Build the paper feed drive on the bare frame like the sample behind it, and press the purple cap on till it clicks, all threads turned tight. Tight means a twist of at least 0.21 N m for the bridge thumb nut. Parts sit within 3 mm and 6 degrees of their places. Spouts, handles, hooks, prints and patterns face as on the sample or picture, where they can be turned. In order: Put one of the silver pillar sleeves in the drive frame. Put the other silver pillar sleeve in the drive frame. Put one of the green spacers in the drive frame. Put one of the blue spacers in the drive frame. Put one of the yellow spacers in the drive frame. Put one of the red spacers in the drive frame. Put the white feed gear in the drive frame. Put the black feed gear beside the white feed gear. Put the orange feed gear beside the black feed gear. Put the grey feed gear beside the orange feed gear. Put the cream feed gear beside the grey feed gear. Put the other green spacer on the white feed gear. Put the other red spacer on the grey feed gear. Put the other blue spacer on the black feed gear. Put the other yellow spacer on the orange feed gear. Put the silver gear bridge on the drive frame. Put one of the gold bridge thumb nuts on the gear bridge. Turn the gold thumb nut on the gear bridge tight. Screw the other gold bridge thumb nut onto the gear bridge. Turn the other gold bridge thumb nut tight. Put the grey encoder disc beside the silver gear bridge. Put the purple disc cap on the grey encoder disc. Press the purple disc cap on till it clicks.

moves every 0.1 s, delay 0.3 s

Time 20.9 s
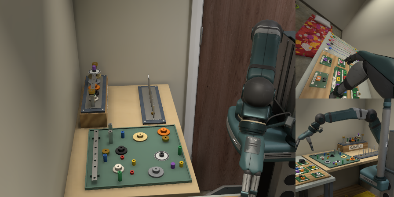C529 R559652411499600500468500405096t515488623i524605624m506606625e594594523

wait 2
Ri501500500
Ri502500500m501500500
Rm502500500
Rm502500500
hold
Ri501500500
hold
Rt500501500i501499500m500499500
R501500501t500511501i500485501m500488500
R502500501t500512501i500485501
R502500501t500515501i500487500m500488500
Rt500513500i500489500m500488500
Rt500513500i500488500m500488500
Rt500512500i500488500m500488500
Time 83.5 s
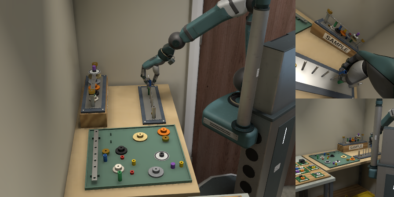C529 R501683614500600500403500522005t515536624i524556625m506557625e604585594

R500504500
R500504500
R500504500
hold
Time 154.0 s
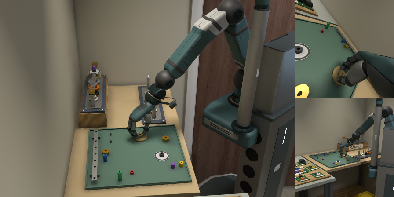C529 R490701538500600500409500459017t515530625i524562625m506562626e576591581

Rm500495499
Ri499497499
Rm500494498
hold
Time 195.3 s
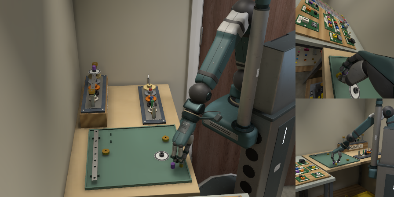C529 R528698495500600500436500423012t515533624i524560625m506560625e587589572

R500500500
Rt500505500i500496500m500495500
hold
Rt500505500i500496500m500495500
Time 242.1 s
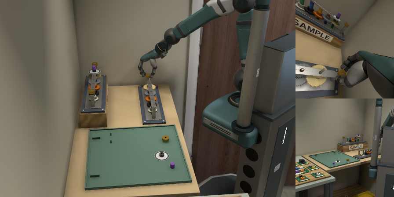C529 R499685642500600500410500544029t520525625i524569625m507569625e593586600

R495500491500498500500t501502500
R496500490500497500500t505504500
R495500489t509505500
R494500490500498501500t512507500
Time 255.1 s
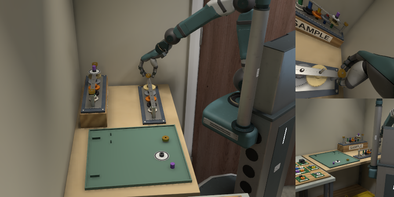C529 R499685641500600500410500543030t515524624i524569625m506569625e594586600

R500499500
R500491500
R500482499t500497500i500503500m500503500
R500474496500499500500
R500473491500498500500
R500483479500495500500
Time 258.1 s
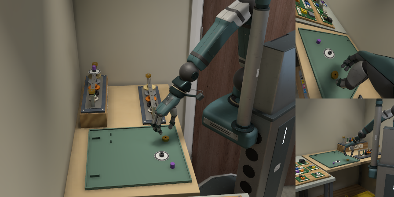C529 R515694535500600500415500447036t515521624i524572625m506572625e596585588

hold
R501505499
R501511499500500500500
R500513500
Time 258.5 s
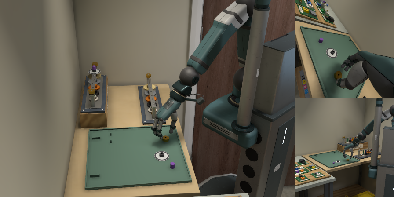C529 R515697533500600500415500447036t515521624i524572625m506572625e594586587

R500511500
R501507500
hold
R500500500
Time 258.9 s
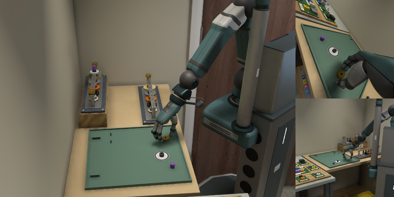C529 R516701533500600500415500447036t515521624i524572625m506572625e592586585

Rt500506500i500496500m500495500
hold
Ri500496500
Rt500504500i500496500m500495500
Rt500504500i500496500
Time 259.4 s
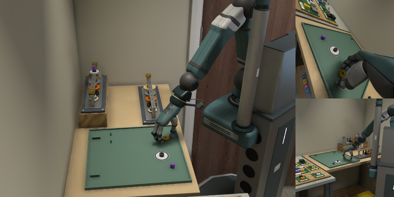C529 R516702533500600500415500447034t515522624i524572625m506571625e590587584

Rt500504500i500496500m500495500
Rt500499500i500496500m500501500
Ri500496501
Ri500498500
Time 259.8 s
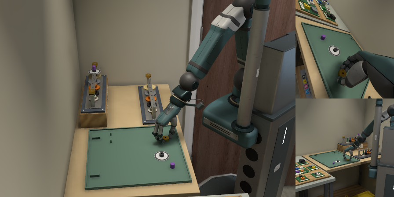C529 R516702533500600500415500447023t515528624i524566625m506566625e590587584

Rt501506499i499500500m500496499
Rt501511498i499499499m500494499
Rt501508498i500500499m500496499
Ri500498499
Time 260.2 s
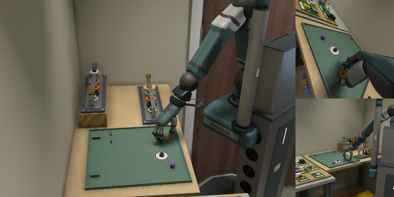C529 R516702533500600500415500447023t515526625i524563626m506566625e590587584

Rt500507498i500497499m500496498
hold
Rm500495498
hold
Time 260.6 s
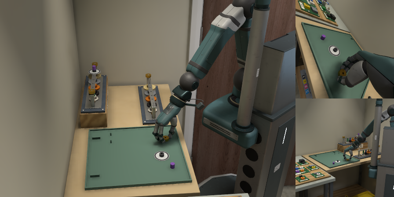C529 R516702533500600500415500447020t516529624i524564625m506565626e590587584

R500498500t500508498
R500492501i499497499
R499485505500501500500
R496478515500504500500
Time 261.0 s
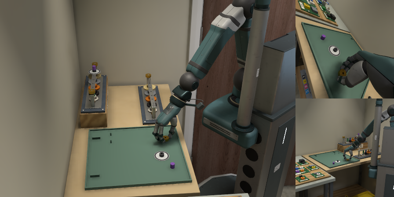C529 R516702533500600500415500447020t516529624i524564625m507565625e590587584

R493475525500507500500
R490475535500509500500
R488477542501511500500t500510498i500496499m500494498
R486478545501512500500
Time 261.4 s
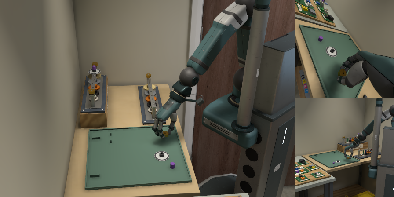C529 R515697536500600500414500449020t516529624i524564625m507565625e595586588

R486478546500513500500
R487479545500513500500
R488481543501512500500
R489485536501509500500
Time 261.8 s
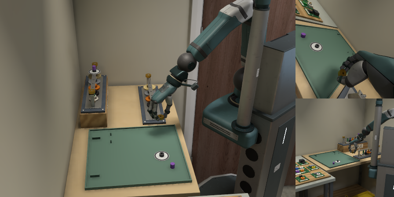C529 R511688549500600500408500461020t516529624i524564625m507565625e604585593

R492492528501507500500
R495501518501504500500
R497507510500502500500
R499507504500501500500
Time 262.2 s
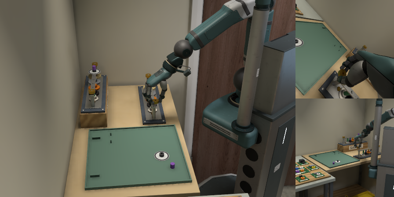C529 R506679568500600500402500479020t515529624i524564625m507565625e609585595

R500503502
hold
hold
R500501500
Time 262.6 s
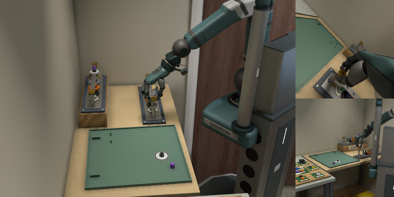C529 R505680572500600500401500483020t515529624i524564625m507565625e608585595

R500503500
R500504500
R500504500
R500503500
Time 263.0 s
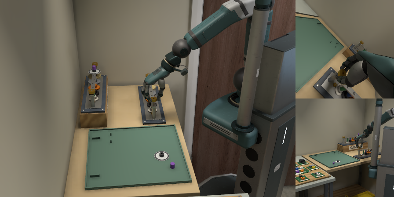C529 R505680573500600500401500483020t515529624i524564625m507565625e608585595

R500503500
hold
hold
hold
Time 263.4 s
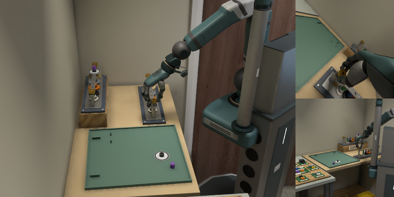C529 R505682573500600500401500483020t515529624i524564625m507565625e607585594

R501504500
R501508500t500507498i499497499m499495498
R500506500t500502500i500499500m500498500
Rt500499500i500501500m500501500
Rt500497500i500503500m500504500
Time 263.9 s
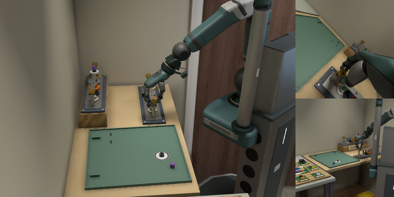C529 R505684573500600500401500483020t515529624i524564625m507565625e607585594

Rt500496500i500504500m500504500
Rt500497500
hold
Ri500501500
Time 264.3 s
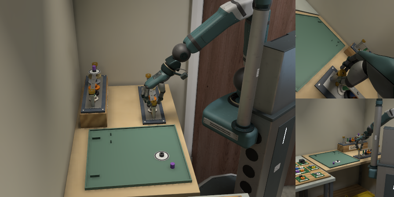C529 R505685573500600500401500483023t516528625i524565625m507566625e606585594

Ri500501500
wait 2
R494500494500498500500
R488500487500497500500
R487500487500497500500
R488500491
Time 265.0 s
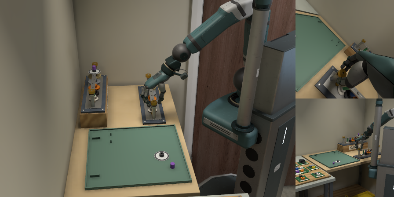C529 R505685572500600500402500483029t515525625i524569625m507569625e606585594

R488499496t499507499
R487500501500501500500t498509498
R489499507500502501500t496510498
R491500511500503501500t493510498
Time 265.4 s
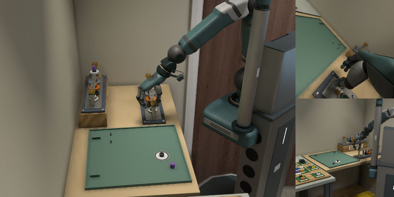C529 R500685568500600500402500479036t517518625i524569625m507569625e600585593

R495500514500503501500
R499500516500503500500t484508499
R506500514500502500500t485499500
R510501508500501500500t490494501
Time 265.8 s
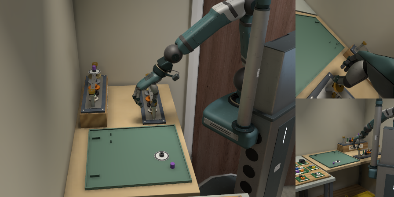C529 R496685571500600500401500483026t527527623i524569625m507569625e597585592

R512501503t494492501
R511500499500499500500t500493501
R510500493500497500500t503493502
R507500489500497500500t506494502
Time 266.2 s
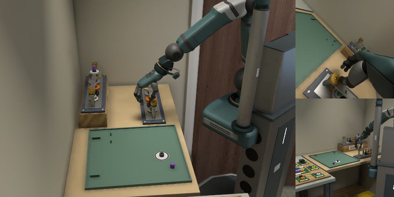C529 R498685575500600500401500486023t509531623i524569625m507569625e599585593

R504500486500496500500t508496501
R500500485500497500500t510500501
R494500487500498500500t511504500
R490500491500499500500t508507500
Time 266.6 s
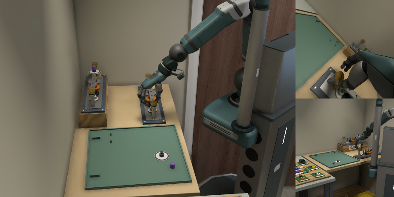C529 R502685573500600500401500483033t507521624i524569625m507569625e603585594

R488500496t505509499
R488500501500501500500t502510499
R489499507500502500500t499510498
R491499511500503500500t496509498
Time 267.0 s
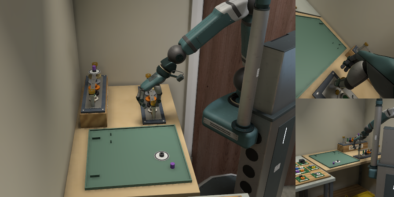C529 R500685568500600500402500479036t519518625i524569625m507569625e600585593

R495500514500504500500
R500501515500503500500t491501500
R506501513500503501500t489496501
R510501509t489491502
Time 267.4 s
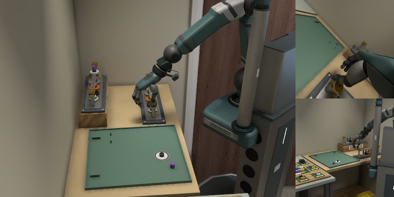C529 R496685571500600500401500483023t525531623i524569625m507569625e597585592

R512502504t491488503
R513502499500499499500t495485503
R512501493500497499500t499485503
R508501489500496500500t503488502
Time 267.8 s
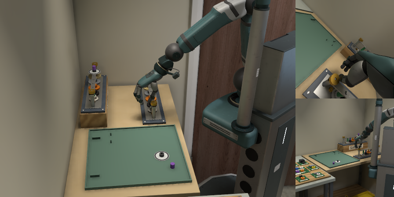C529 R498685575499600500401499486018t513535622i524569625m507569625e599585593

R503500487500496500500t506493501
R499500486500497500500t509498501
R495500488500498500500t509502500
R491500491500499500500t508506500
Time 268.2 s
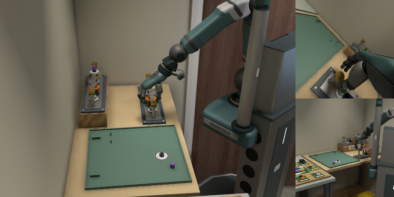C529 R502685572500600500402500482035t507518625i524569625m507569625e602585594

R488500496t506509500
R488500501500501500500t503511499
R489499507500502501500t500513499
R491500511500503501500t496513498
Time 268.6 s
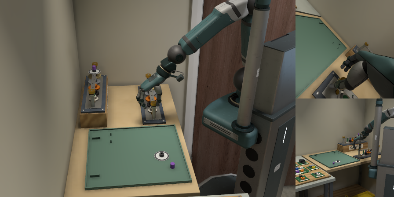C529 R500685568500600500402501479040t517514625i524569625m507569625e600585593

R495500514500504500500t494511499
R500500515500504500500t488506499
R506501513t487498500
R510502509500501500500t487493501
